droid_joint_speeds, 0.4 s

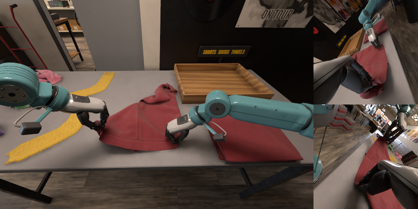R joints 89 43 -90 110 91 -50 -23, 451 -74 837, 0 0 -100, 8 100 0, 0, tips 15 36 126, 22 50 126, 6 52 125. L joints 113 68 -97 128 92 -53 6, 441 189 946, -1 0 -100, -57 82 1, 0, tips 14 -34 124, 21 -48 125, 4 -48 126. Torso joints 220. Base. Head 0 43. Camera 188 0 1279, 73 0 -68, 0 -100 0

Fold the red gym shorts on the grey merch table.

[0.14, 0.04, 0.12, 0.07, 0.14, -0.16, 0.06, 1.00, 0.000, 0.000, 0.000, 0.000, 0.000, 0.000, 0.000, 0.000, 0.000, 0.04, 0.03, 0.05, -0.06, 0.13, -0.07, -0.11, 1.00, 0.000, 0.000, 0.000, 0.000, 0.000, 0.000, 0.000, 0.000, 0.000, 0.000, 0.000, 0.000, 0.000, 0.00, 0.00]
